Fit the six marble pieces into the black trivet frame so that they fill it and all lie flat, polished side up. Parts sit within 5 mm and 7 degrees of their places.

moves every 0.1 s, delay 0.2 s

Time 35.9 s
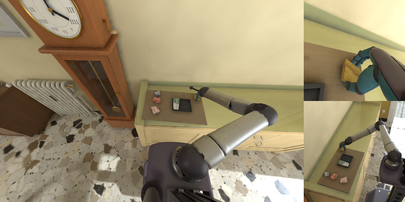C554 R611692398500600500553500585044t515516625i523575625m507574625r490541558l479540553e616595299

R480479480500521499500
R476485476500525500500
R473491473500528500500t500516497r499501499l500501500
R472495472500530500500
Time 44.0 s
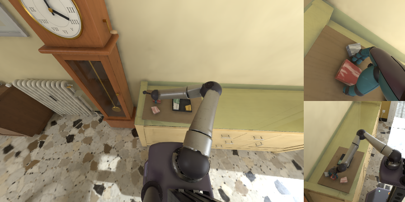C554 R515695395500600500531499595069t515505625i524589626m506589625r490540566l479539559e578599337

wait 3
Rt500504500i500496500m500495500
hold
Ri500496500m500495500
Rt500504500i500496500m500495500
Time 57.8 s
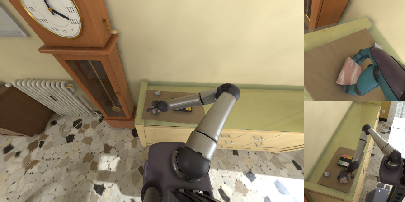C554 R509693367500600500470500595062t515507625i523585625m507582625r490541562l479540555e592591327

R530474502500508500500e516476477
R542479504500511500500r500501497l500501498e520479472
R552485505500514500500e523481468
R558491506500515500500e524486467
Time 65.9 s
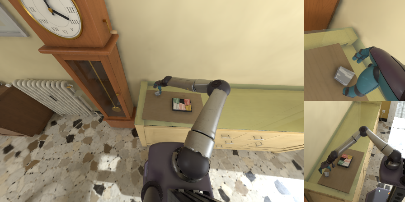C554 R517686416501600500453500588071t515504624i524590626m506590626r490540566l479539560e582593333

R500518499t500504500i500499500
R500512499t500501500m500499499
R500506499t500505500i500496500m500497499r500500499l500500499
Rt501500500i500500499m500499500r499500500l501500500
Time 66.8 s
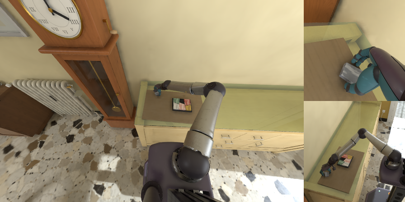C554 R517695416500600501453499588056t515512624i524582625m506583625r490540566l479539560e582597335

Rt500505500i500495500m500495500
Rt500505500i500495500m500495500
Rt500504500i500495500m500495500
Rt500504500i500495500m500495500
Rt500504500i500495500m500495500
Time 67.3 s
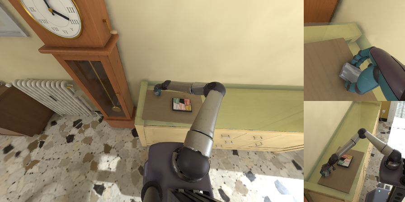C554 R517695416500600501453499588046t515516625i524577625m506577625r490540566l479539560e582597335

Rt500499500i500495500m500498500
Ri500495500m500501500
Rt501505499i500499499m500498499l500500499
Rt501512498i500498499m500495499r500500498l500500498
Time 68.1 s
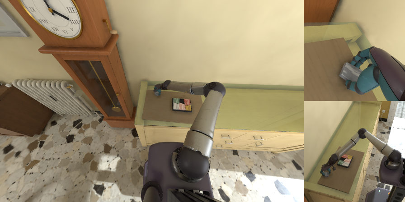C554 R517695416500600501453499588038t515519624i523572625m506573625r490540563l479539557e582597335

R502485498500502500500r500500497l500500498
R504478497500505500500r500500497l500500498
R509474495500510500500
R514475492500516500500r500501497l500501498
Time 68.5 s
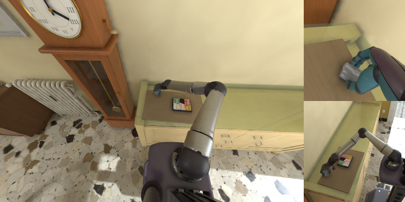C554 R517692416500600501454499589038t515519624i523571625m506573625r490540560l479540555e582596334

R520479489500521500500
R524485487500526500500
R526491486500529500500r499501499l500501498
R527495485500531500500e498485494
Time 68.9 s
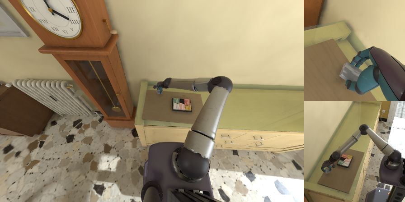C554 R523684413500600500475500597038t515519624i523571625m506573625r490541557l479541552e580582331

R528498485500531500500e501491495
R528498485500531500500r500501499e501494496
R528498485500531499500e499495498
R527499485500531499500
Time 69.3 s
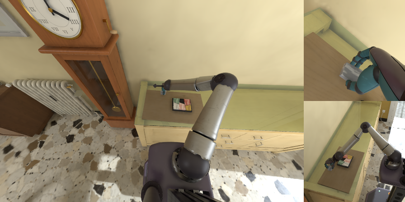C554 R532683408500600500511500599038t515519624i523571625m506573625r490542556l478542551e580578328

R527499485500531499500
R527499485500531500500
R528499485500531500500
R528499485500531500500
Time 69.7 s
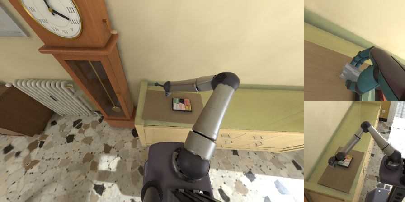C554 R541683403500600501546499589038t515519624i523571625m506573625r490542556l478542551e580576328

R528499485500531499500
R528499485500531499500e500503502
R528499485499531500500
R528499485499531500500
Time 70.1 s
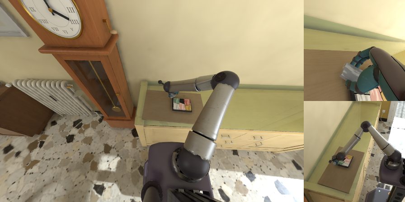C554 R551683398501600501575499566038t515519624i523571625m506573625r490542556l478542551e579575328

R528499485500531500500
R527499485500531499500
R527499485500530499500
R527499485500530500500
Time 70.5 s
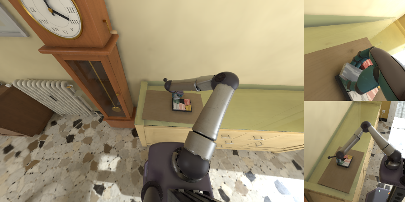C554 R559683394500600500592499539038t515519624i523571625m506573625r490542556l478542551e580576328

R527500486500529500500
R524502487500527500500
R519503490499521500500
R514505492499515500500
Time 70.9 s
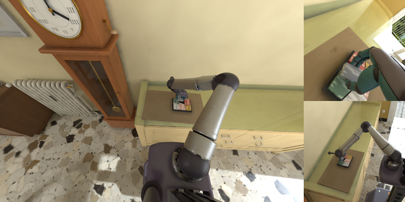C554 R568683390501600500600499505038t515519624i523571625m506573625r490542556l478542551e581578328

R509504495500510500500
hold
hold
hold
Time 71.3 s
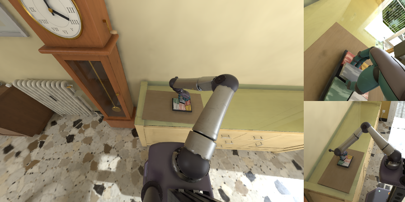C554 R573685387501600500599499486038t515519624i523571625m506573625r490542556l478542551e582580329

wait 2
R500500499
R500503500
R499505500500499501500
R499506500
R500506499
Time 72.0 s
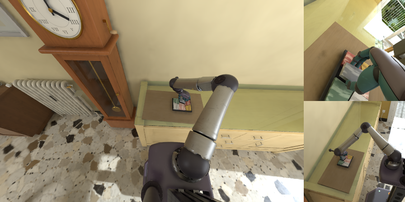C554 R573686387501600500599499486038t515519624i523571625m506573625r490542556l478542551e582581329

R501506498
R500505498
R500504498
hold
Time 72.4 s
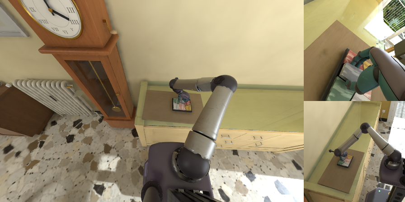C554 R573688387500600500599500487038t515519624i523571625m506573625r490542556l478542551e582582329

hold
hold
Rt500514498i500494499r500501500
R500500499t500507499i500497499m500496499
Rt500499500i500501500m500501500r500499500
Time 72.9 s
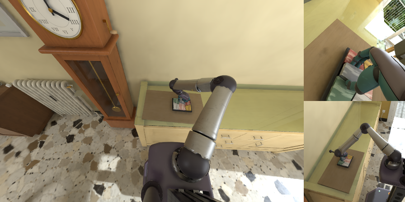C554 R573689387500600500599500487038t515519624i523571625m506573625r490542556l478542551e582583330

Rt500498500i500503500m500502500r500499500
Rt500496500i500504500m500504500
R500495499t500489500i500513500m500512500r500499502l500499502
R500489498t500484500i500514500m500513500r500499504l500499503
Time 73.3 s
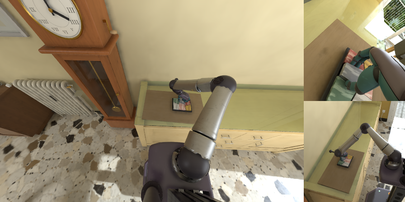C554 R573689387500600500599500487041t515518624i524573625m506575625r490542556l478542551e582583330

R500480495501498500500t500489500m500510500l501498506e505488491
R500474490500495500500t500497500m500504500r500499506l500500504
R500466482500490500500m500501500l500500502
R501461475500485500500t500502500r500500504l500500502
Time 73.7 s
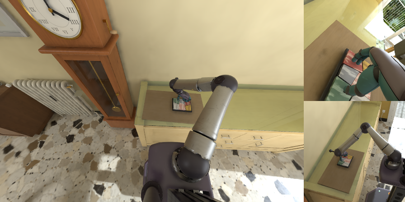C554 R573685386500600500599500488069t515504624i524587625m506588625r490541560l478540555e583579327

R501458468500481500500r500500502
R501459464500478500500r500500502
R500459464500479500500l500500501
R500459468500481500500
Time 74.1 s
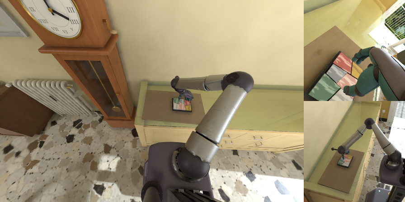C554 R573672378500600500600500506068t515505624i524588625m506588625r490540565l478540558e586564315

R500465475500486500500l501500501
R500474483500490500500
R500486490
Rl500499501e503497493
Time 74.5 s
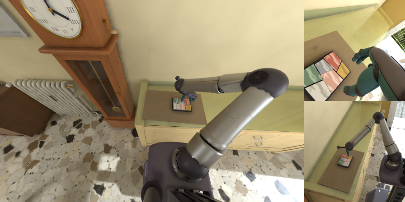C554 R573659369500600501596500527068t515505624i524588625m506588625r490540566l479540559e586552301

R500498498499499500500
hold
hold
hold
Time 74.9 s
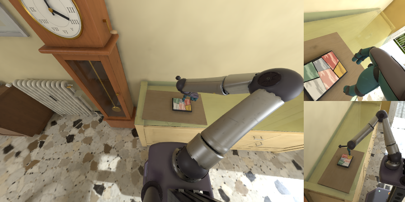C554 R573657367500600501595500530068t515505624i524588625m506588625r490540566l479539560e587551299

hold
hold
hold
hold
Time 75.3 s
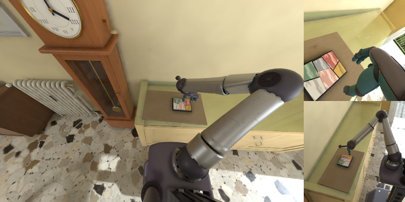C554 R573657367500600500595500530068t515505624i524588625m506588625r490540566l479539560e587551299

hold
hold
hold
hold
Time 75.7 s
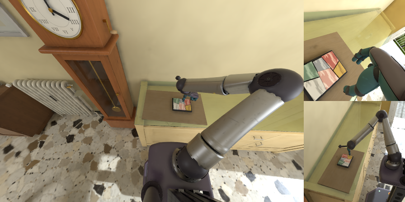C554 R573657367500600500595500530068t515505624i524588625m506588625r490540566l479539560e587551299

done
